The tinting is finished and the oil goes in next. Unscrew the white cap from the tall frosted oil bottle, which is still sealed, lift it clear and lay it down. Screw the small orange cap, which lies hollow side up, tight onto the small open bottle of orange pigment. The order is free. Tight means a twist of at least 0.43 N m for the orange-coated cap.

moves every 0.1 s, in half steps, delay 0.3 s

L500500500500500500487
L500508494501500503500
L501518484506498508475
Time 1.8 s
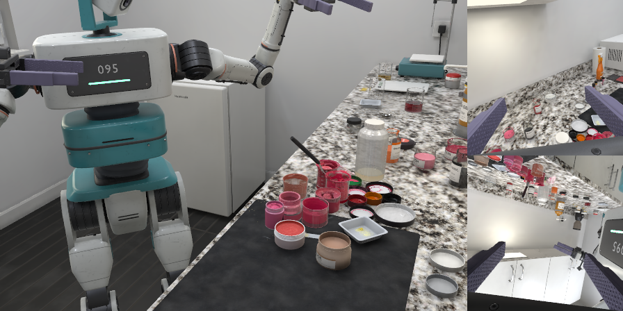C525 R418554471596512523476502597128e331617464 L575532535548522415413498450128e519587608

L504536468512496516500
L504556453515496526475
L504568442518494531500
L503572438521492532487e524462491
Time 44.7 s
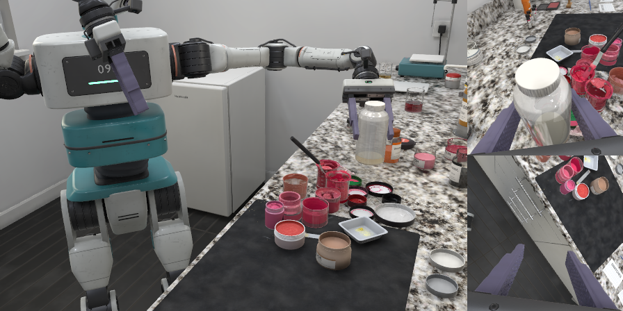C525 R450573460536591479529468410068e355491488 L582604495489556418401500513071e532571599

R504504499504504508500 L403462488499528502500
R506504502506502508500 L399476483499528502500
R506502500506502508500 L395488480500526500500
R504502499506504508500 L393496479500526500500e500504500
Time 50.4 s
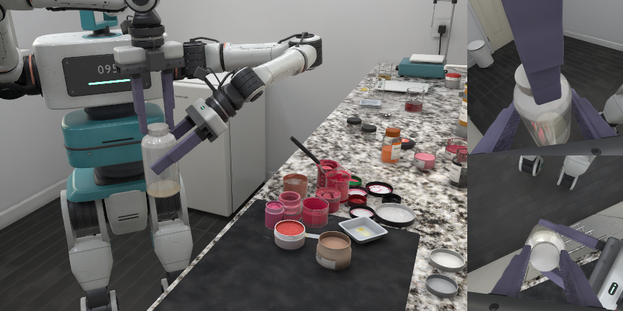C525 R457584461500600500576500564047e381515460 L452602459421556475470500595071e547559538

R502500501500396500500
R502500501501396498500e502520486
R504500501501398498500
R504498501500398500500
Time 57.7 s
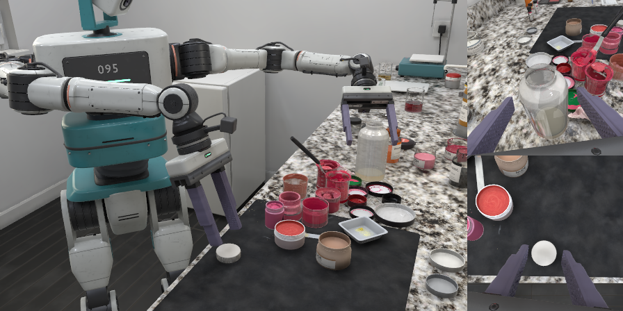C525 R491619419530593479444499417055e396553449 L586608505492556417400500510102e528574603

R474440517500504494500 L502450528
R484460512 L501468517
R494482506 L501486509
R499496502500500500500
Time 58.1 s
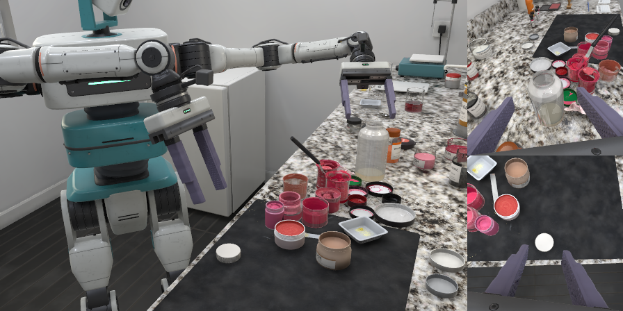C525 R484600424534591476440501420055e385543446 L587594515492556417400500510102e527572605

hold
hold
hold
R500500500
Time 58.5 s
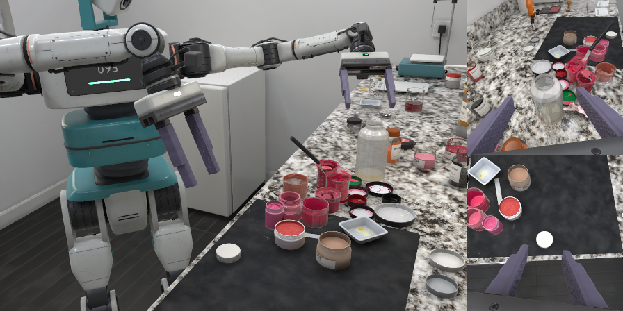C525 R483597426535591476440502420055e384541446 L587591517492556417400500510102e527572605

hold
hold
hold
hold
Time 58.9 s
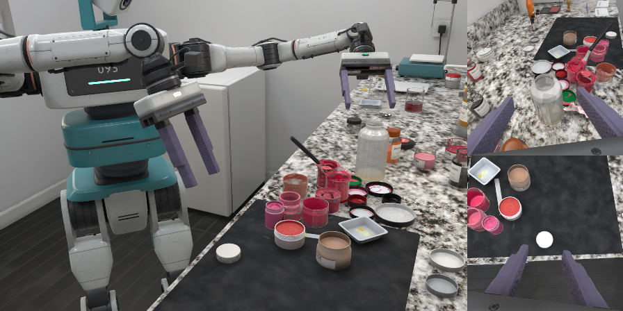C525 R483597426535591476440502420055e384542446 L587591517492556417400500510102e527572605

hold
hold
hold
hold
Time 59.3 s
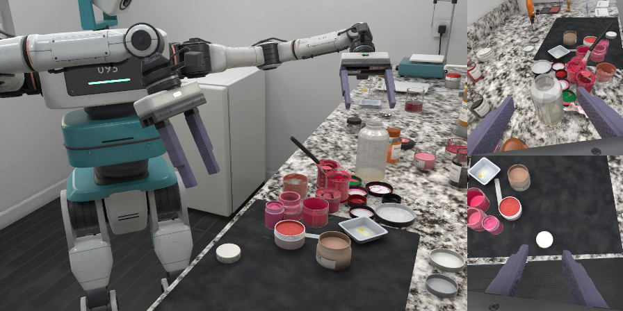C525 R483597426535591476440502420055e384542446 L587591517492556417400500510102e527572605

done
